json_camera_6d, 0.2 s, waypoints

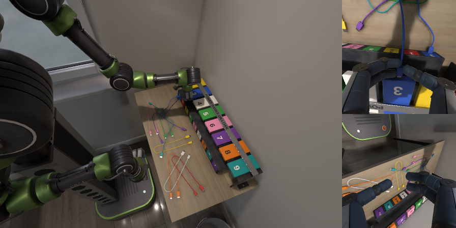R -126 213 745, 5 0 100, -27 -96 1, 25, tips 0 -22 130, 12 21 130, -12 21 130. L 95 -104 1030, 3 60 80, -33 -75 58, 6, tips 0 15 128, 12 -5 131, -12 -11 131. Base. Camera 910, 1 -58 -82
{"right": {"position": [-0.126, 0.213, 0.745], "rotation": [-0.962, 0.269, 0.048, -0.268, -0.963, 0.011], "gripper": 0.025, "thumb": [0.000, -0.022, 0.130], "index": [0.012, 0.021, 0.130], "middle": [-0.012, 0.021, 0.130]}, "left": {"position": [0.095, -0.104, 1.030], "rotation": [-0.945, 0.278, -0.173, -0.326, -0.748, 0.579], "gripper": 0.006, "thumb": [0.000, 0.015, 0.128], "index": [0.012, -0.005, 0.131], "middle": [-0.012, -0.011, 0.131]}, "base": [0.000, 0.000, 0.000]}

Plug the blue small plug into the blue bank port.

{"right": {"position": [-0.126, 0.213, 0.745], "rotation": [-0.962, 0.269, 0.048, -0.269, -0.963, 0.011], "gripper": 0.025, "thumb": [0.000, -0.022, 0.130], "index": [0.012, 0.021, 0.130], "middle": [-0.012, 0.021, 0.130]}, "left": {"position": [0.099, -0.104, 1.032], "rotation": [-0.945, 0.279, -0.172, -0.326, -0.748, 0.579], "gripper": 0.000, "thumb": [0.000, 0.012, 0.127], "index": [0.012, -0.002, 0.129], "middle": [-0.012, -0.008, 0.129]}, "base": [0.000, 0.000, 0.000]}
